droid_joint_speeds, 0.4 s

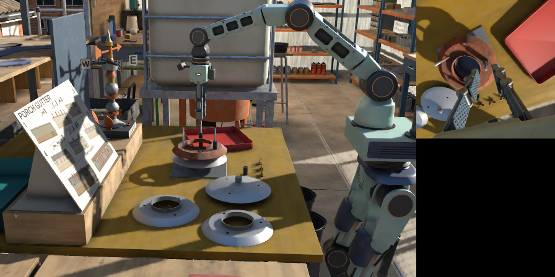R joints -1 46 -15 65 11 71 -4, 643 -80 1077, 0 0 -100, -17 -99 0, 30. Torso joints 437. Base. Camera 556 1664 1548, 3 -95 -31, -100 -4 1

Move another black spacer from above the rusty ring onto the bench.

[-0.04, 0.11, -0.06, 0.12, 0.09, -0.22, -0.04, 0.78, 0.000, 0.000, 0.000, 0.000]
